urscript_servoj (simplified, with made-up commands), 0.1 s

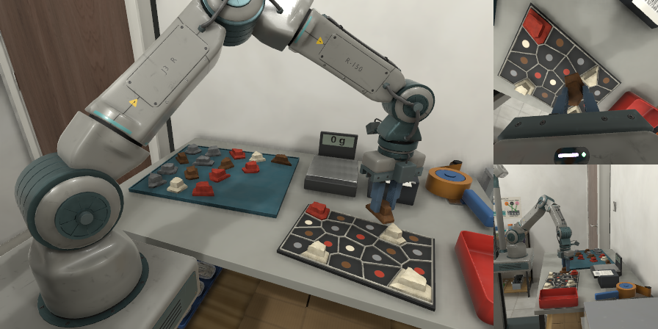R joints 25 45 -40 88 32 59 -109, 419 -442 104, 0 0 -100, 57 -82 -1, 26. Torso joints 525. Base. Camera -179 -363 455, 84 33 -43, 36 -93 -1
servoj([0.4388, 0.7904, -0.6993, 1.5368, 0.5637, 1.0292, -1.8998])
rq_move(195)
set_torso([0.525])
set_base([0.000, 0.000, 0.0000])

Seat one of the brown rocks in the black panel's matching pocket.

servoj([0.5566, 0.8153, -0.6152, 1.5093, 0.5241, 0.9926, -2.1841])
rq_move(217)
set_base([0.000, 0.000, 0.0003])
